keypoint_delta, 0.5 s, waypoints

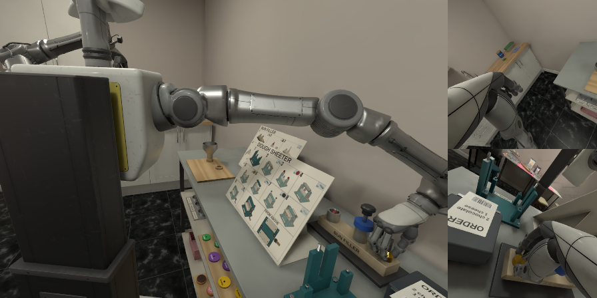R 474 422 452, 0 100 0, -100 0 -2, 18, tips 16 33 134, 26 67 135, 7 67 134, -11 46 60. L -542 -31 1130, 0 100 0, -7 0 -100, 104, tips 9 10 133, 25 -112 135, 7 -113 135, -11 -113 131. Base. Camera 491, 1 29 96, 100 -4 0

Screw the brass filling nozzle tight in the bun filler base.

R499499497505500510498500493t500499500i500501500m500500499r500500500 L501499499 B500500500
